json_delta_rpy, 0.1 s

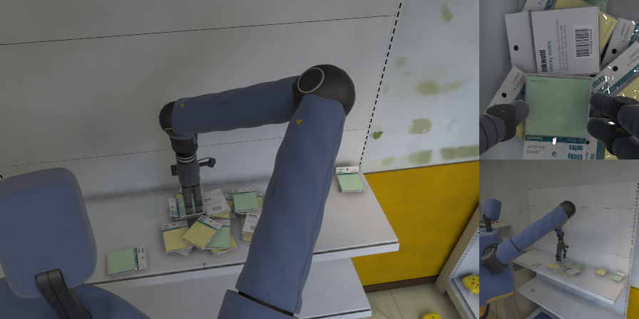R 668 139 70, 1 0 -100, -84 -54 -1, 63, tips 0 -43 176, 15 42 178, -15 42 178. Base. Camera -138 -337 1082, 69 27 -67, 35 -94 -1

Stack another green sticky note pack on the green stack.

{"arm": {"position": {"x": -0.2, "y": 0.1, "z": -3.8}, "grip": 0.42}}
